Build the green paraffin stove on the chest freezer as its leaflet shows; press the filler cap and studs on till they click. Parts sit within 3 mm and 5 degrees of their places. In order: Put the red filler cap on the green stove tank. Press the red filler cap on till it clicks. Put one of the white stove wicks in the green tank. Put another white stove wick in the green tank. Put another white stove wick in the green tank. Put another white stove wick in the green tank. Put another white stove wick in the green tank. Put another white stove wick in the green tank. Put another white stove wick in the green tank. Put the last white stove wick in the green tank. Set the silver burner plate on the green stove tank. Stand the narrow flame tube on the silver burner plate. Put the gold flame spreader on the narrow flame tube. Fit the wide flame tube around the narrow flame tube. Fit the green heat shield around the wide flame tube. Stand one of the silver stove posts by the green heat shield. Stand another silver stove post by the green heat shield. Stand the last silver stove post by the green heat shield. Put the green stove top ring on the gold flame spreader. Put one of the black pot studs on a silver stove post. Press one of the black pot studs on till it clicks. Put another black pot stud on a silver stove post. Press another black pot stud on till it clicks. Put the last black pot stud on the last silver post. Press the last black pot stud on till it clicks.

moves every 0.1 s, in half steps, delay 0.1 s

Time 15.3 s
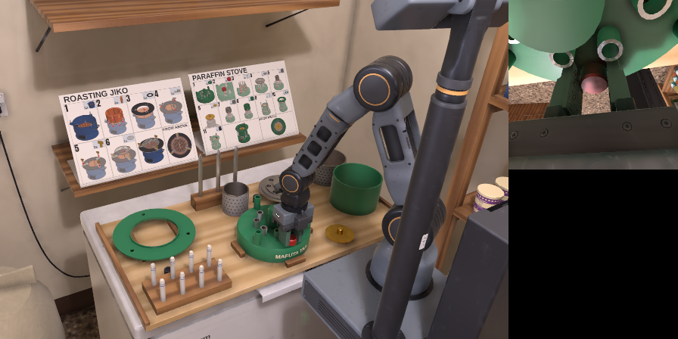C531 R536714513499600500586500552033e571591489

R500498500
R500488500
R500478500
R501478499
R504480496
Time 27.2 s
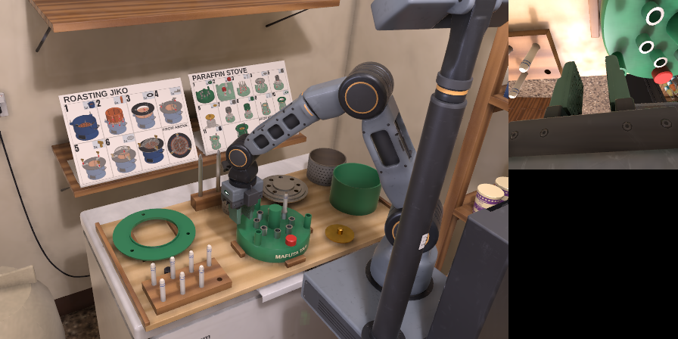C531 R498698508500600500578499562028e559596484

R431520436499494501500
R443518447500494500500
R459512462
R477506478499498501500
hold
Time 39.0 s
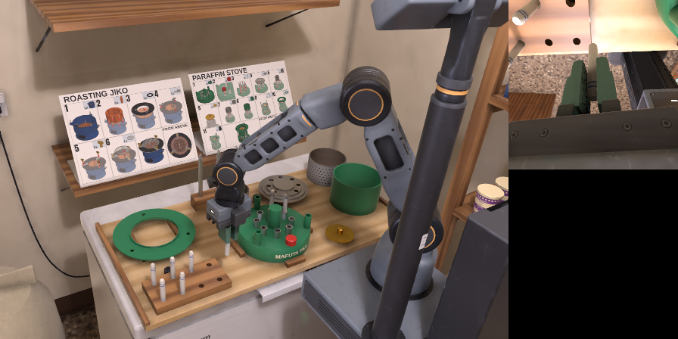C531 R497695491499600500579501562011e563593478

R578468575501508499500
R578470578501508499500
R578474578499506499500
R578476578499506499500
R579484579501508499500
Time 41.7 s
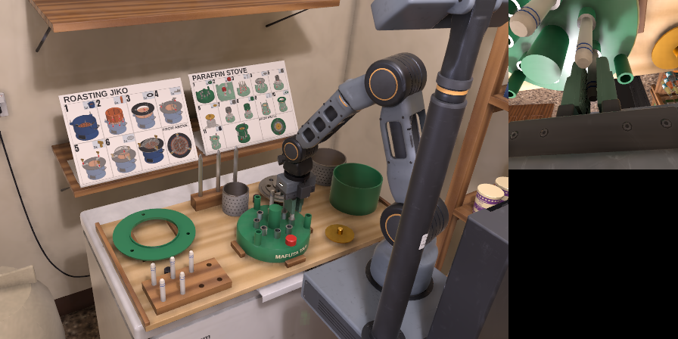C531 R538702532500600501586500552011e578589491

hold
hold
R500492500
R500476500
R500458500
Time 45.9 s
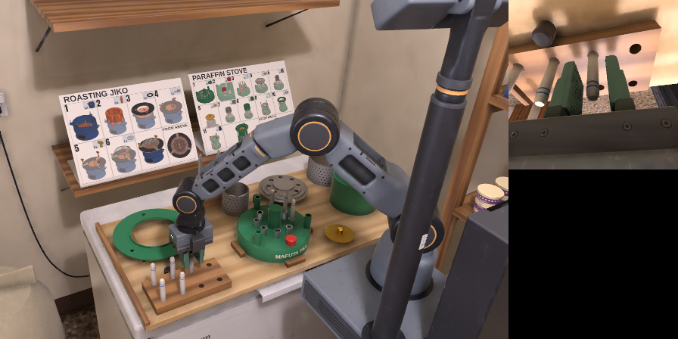C531 R472714488500600500586500551021e538612479

hold
hold
R500498500
R500486500500500500496
R500468503
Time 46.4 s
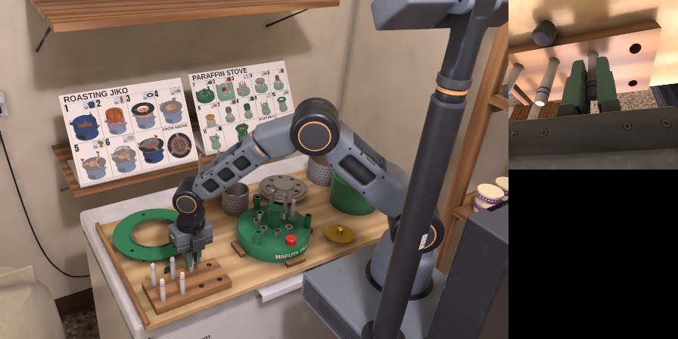C531 R472713488500600500586500551011e539612479

R502448504
R509438511
R531450534
R553468560
R565476574500500500500
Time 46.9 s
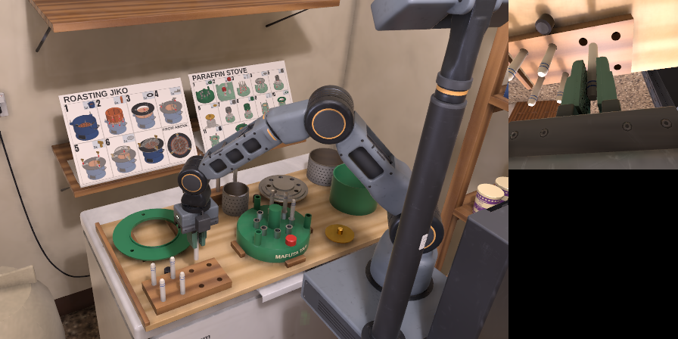C531 R479701495500600500586500552011e547603481

R567478575
R567480575
R567480575
R567480575
R568480577
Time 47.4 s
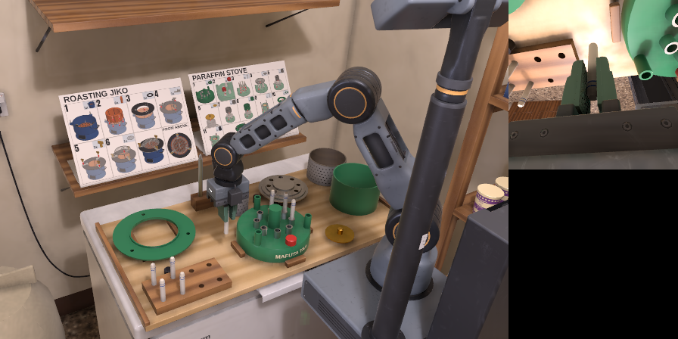C531 R497695515499600500586501552011e560596488

R565480577
R564480575
R562484571503500500500
R556490563
R536508541
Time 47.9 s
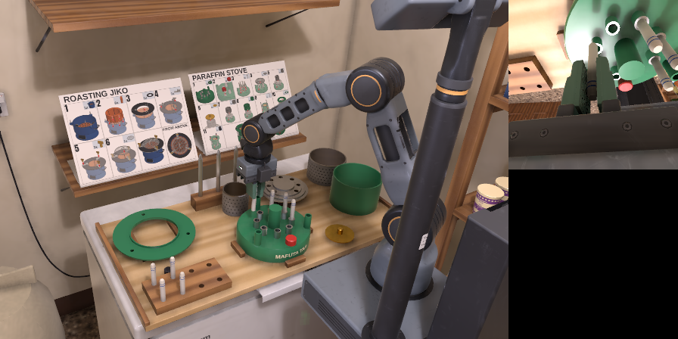C531 R514690535499600501586501552011e570593492

R516524518
R502520504
hold
hold
hold
R500508500
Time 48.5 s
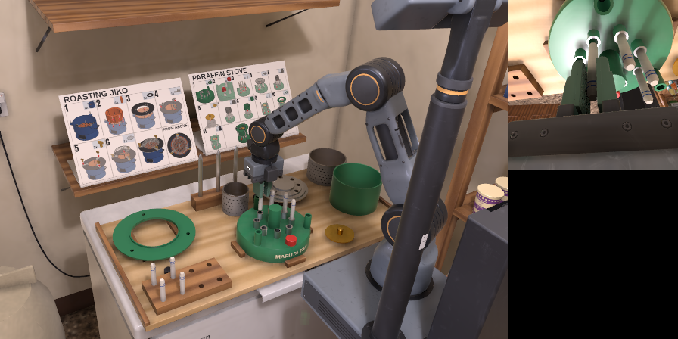C531 R516694537499600501586500552011e569594494

R501516501499500499500
R501522501
R500524500
R500528500
R500530500
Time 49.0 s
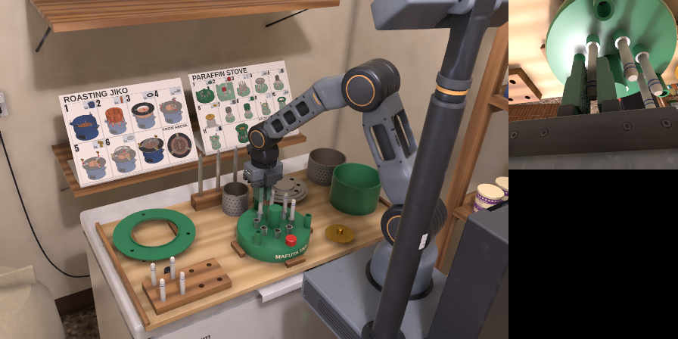C531 R516699537500600500586500552011e566596496

R500520500
hold
hold
R500502500500500500510
R500502500500500500509
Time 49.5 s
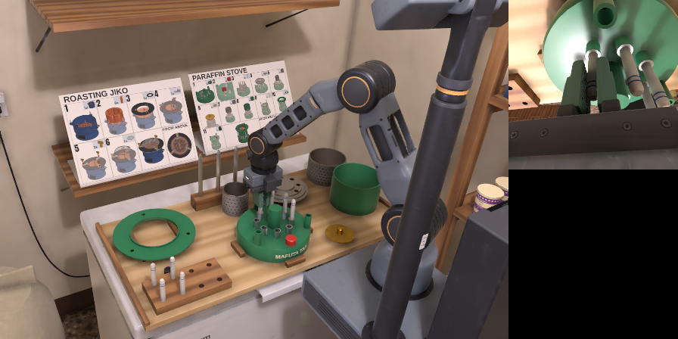C531 R516702537500600500586500552011e565596497

hold
hold
R500490500
R500474500
R500454500
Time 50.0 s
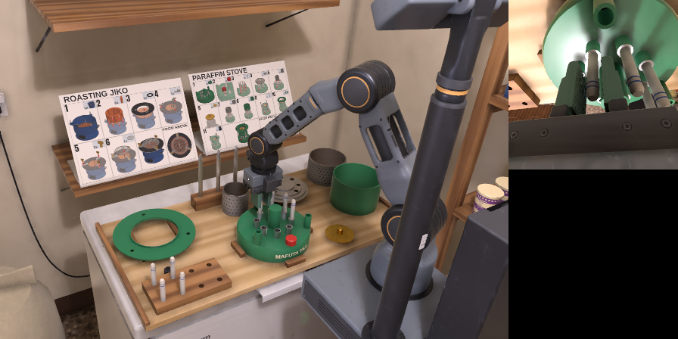C531 R516701537500600500586500552020e566596496

R500438500
R488444481500500500508
R466470449500502500500
R451496427499506499500
R448512421499506499500
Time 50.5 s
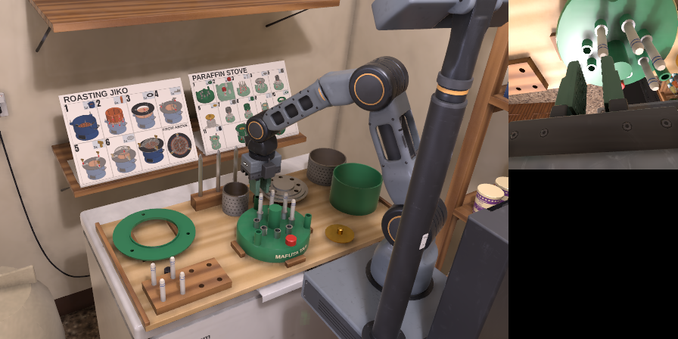C531 R513689532500600501586500551020e569592491

R452516428500506500500
R455516434
R459514438499504501500
R461512439499504501500
R458512439499506501500
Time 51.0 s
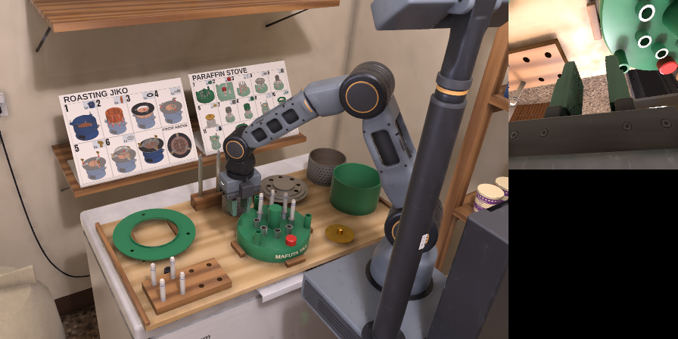C531 R499693511500600500589500546028e561594485

R457514438
R455516431500504500500
R448516421500506500500
R442518413497506500500
R442520413497506500500
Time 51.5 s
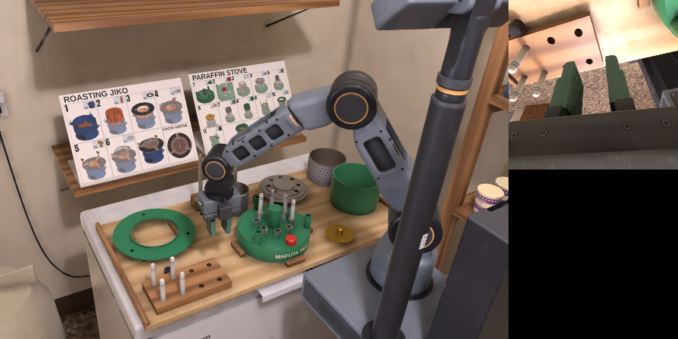C531 R485697492500600500591500542028e552600478

R443518414499506501500
R446518417500506500500
R453516430500506500500
R467512450
R479504472499502501500
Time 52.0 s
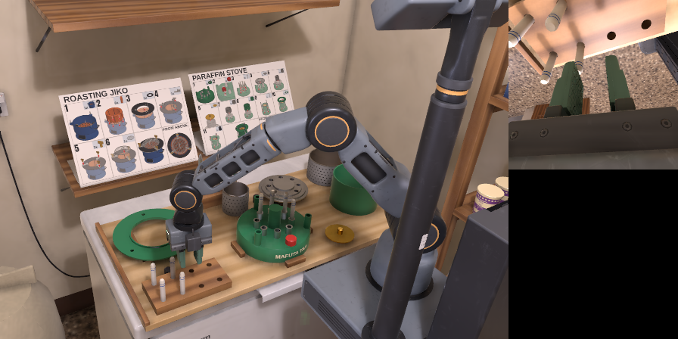C531 R471702471500600500593500537028e542608470

R493502490
R499500499
hold
hold
hold
R500512500
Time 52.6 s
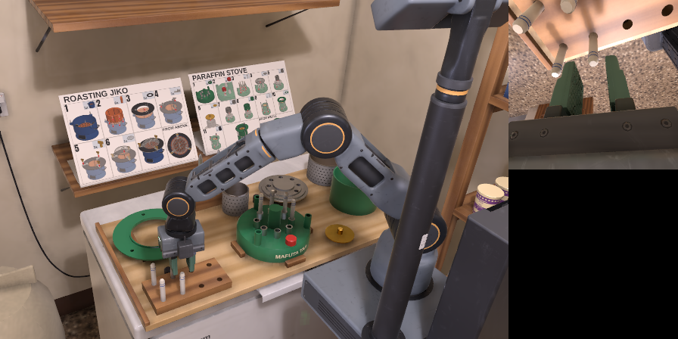C531 R469702468500600500593500536028e541608470

R500526500
R501540501
R501546501
R500542500
R500532500
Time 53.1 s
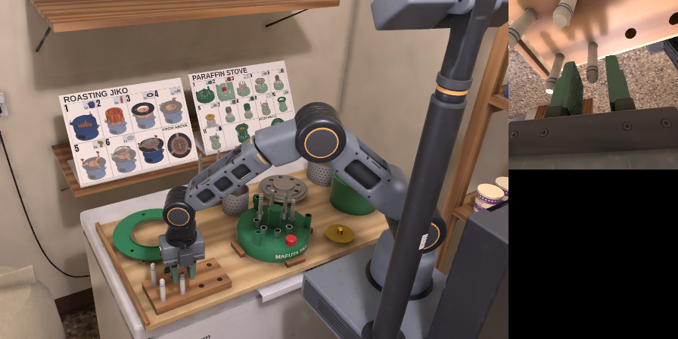C531 R469711468500600500593500536028e537613470

R500516500
hold
hold
R500500500500500500480
hold
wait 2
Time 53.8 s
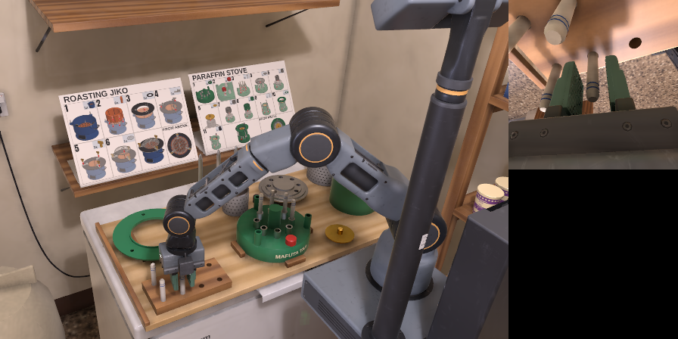C531 R469715468500600500593500536028e537614470

hold
hold
hold
hold
R500490500500500500496
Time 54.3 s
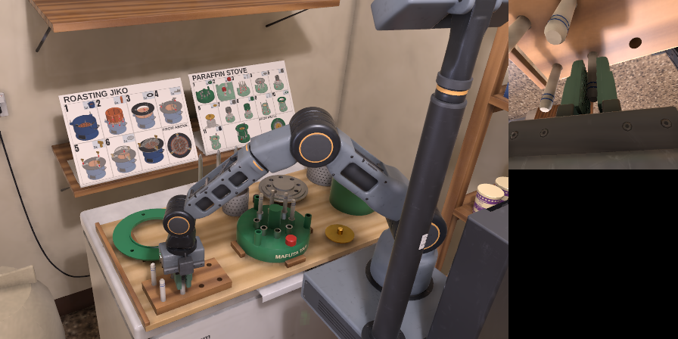C531 R469715468500600500593500536011e537614470

R500472500
R504452504
R513438509
R532440527
R558456549
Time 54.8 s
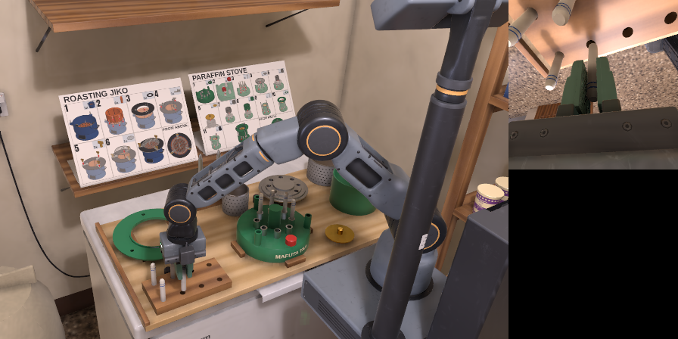C531 R471703470500600500593501536011e544606471

R579468565
R585472568
R585472568
R583472569503500500500
R583474569
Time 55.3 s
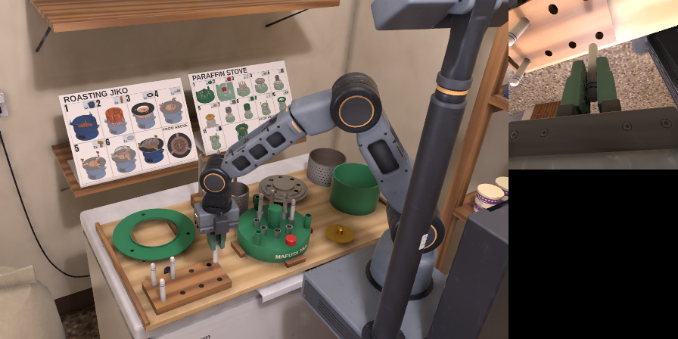C531 R492695487499600499593501536011e561593477

R583474569
R585478570
R586486572
R586494572
R585498570
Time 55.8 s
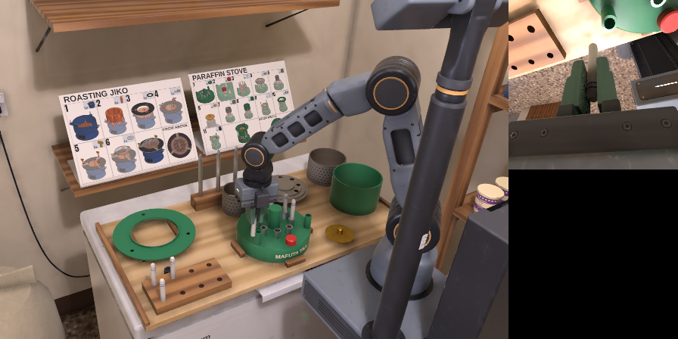C531 R516690506499600500593501536011e578587480

R583500569
R582502568
R563512553
R535526530
R513528512
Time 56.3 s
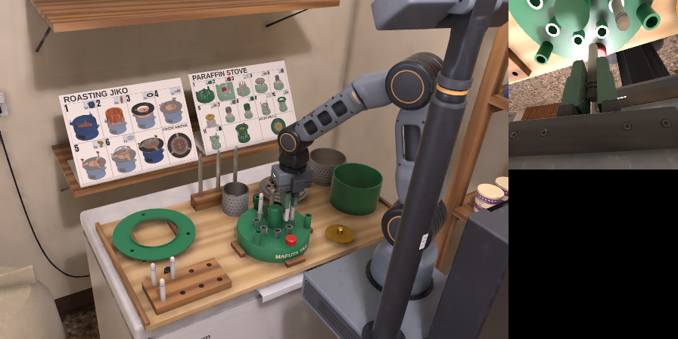C531 R535691522499600500593501536011e585586482

hold
hold
hold
hold
R497508500
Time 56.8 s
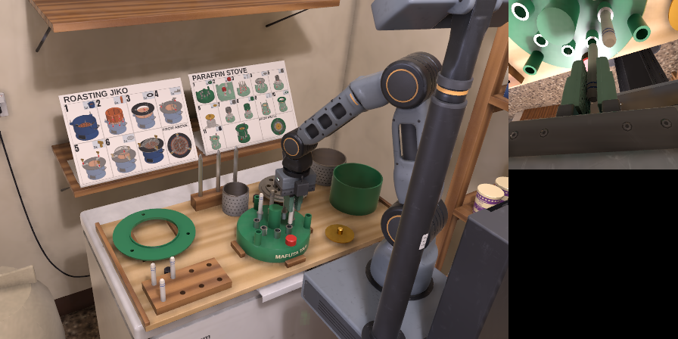C531 R536694522500600500593500536011e584586483

R499516499
R499522499
R499524499
R500528500
R500530500
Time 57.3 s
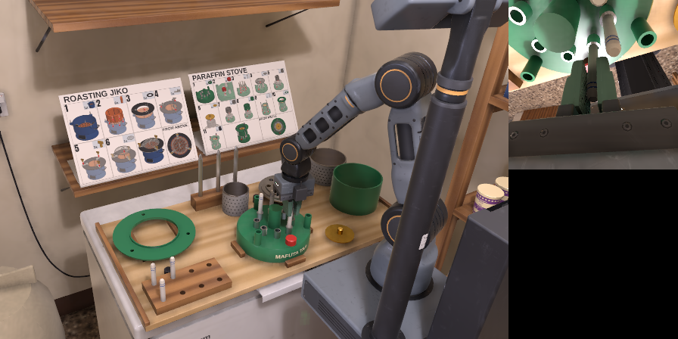C531 R536699522500600500593500536011e580588486

R500518500
R500506500
hold
hold
R500500500500500500510
R500500500500500500509
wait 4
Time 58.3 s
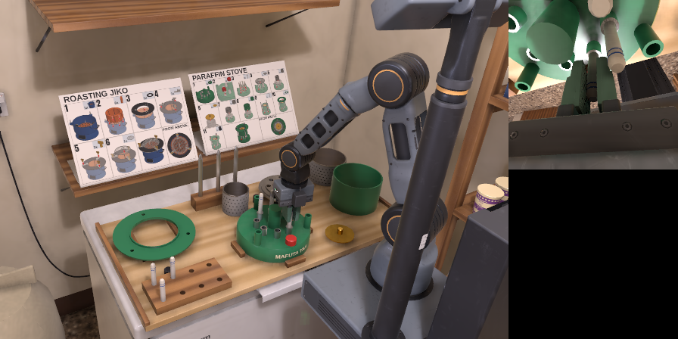C531 R536702522500600500593500536011e578588487

hold
hold
R500490500
R500474500
R500454500
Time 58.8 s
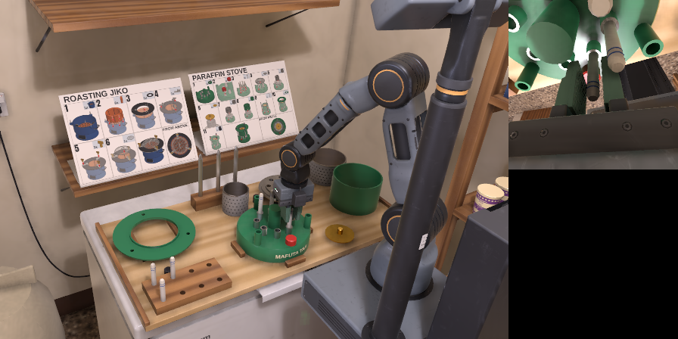C531 R536701522500600500593500536020e580588486

R500436500
R480444489500500500508
R444474470
R418500456
R413512452
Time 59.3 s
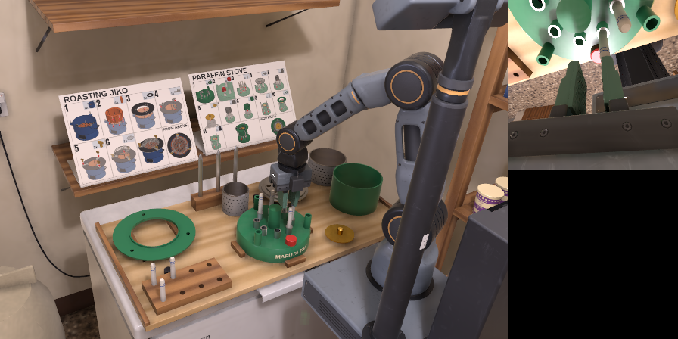C531 R528690518500600501593500536022e581587481

R422516455
R428516460499500501500
R432514464
R435514464
R435514461
